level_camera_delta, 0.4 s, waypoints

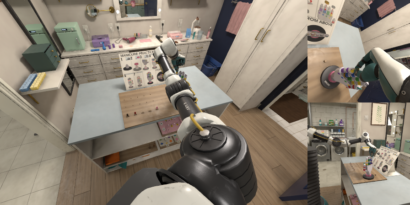R 178 443 742, 25 96 -13, 51 -1 86, 0, tips 16 41 123, 17 53 126, 7 45 63, -10 43 56, -22 42 51. Base. Head -48 46. Camera 677, 1 73 69, 100 -1 0

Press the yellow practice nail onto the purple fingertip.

R498506497499500500500t503508497i502487495m500500500r500500500l501499500 E501500
